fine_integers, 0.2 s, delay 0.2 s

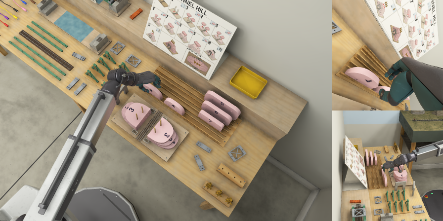R 798 159 109, 3 -39 -92, 99 -14 9, 35, tips 15 23 122, 21 72 123, 4 72 123, -13 72 119, -27 74 108. Base. Camera 381 -296 1386, 27 23 -93, 66 -76 0
79793,15916,10925,21278,18244,-3376,3457,1500,2261,12181,2065,7192,12262,407,7246,12289,-1299,7226,11911,-2720,7396,10770,0,0,0

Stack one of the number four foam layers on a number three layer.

81258,19127,8346,17303,19270,-4352,3470,1549,2248,12181,2062,7193,12260,403,7224,12289,-1296,7228,11908,-2721,7433,10765,-1,-10,1
